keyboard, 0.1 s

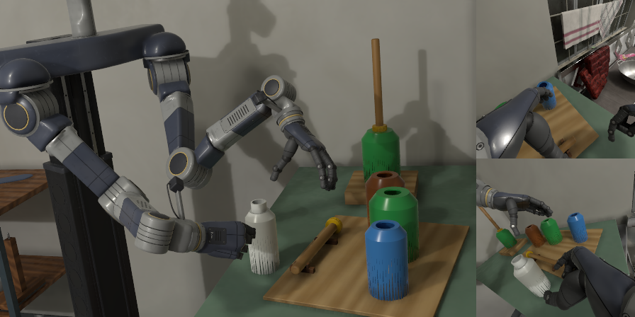R -65 550 1277, 16 52 84, 98 0 -18, 30, tips 15 16 125, 15 78 125, 6 44 74, -10 40 66, -21 39 60. L 84 460 1331, -29 90 -34, -76 0 65, 96, tips 15 22 117, 21 -116 118, 4 -117 119, -12 -117 116, -27 -111 98. Base. Camera 1491, -3 28 96, 99 11 0

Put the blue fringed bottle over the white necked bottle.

R> x1 L> d22 f3 s16 q4
